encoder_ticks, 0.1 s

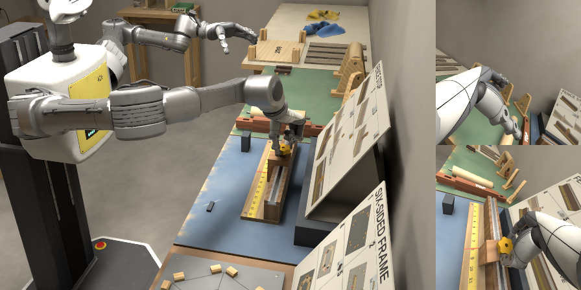R joints 100 45 -89 98 93 -43 20, 689 15 119, -1 -1 -100, 56 83 -2, 21, tips 14 24 134, 17 76 135, 7 47 75, -11 44 67. L joints -57 74 53 139 29 -22 126, 461 479 264, 72 -59 -38, -69 -70 -22, 104, tips 9 10 133, 25 -112 135, 6 -113 135, -11 -113 131. Torso joints 578. Base. Camera 808 -1088 750, -24 84 -49, 97 26 -2
3184,2560,1034,3159,3111,1556,2272,21,14,24,134,17,76,135,7,47,75,-11,44,67,1402,2893,2649,3629,2381,1798,3487,104,9,10,133,25,-112,135,6,-113,135,-11,-113,131,578,0,0,2048

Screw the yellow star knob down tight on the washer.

3230,2555,949,3227,2883,1527,2717,7,15,36,132,17,68,133,7,47,72,-11,44,64,1404,2893,2646,3629,2379,1798,3487,104,9,10,133,25,-112,135,6,-113,135,-11,-113,131,579,0,0,2048
